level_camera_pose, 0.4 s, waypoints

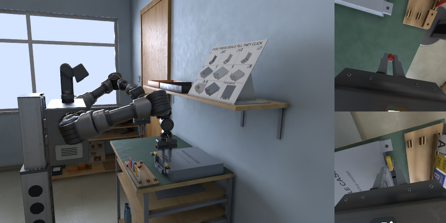R -1 500 1285, 0 100 0, -93 0 -36, 25. L -168 439 1608, 2 100 -5, -93 0 -37, 14. Base. Camera 1381, 0 17 99, 100 -1 0
R500625571500600500407500464025 L458610652502600495407500463014 B500500500

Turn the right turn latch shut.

R500630571500600500406500465025 L458610652502600495407500463009
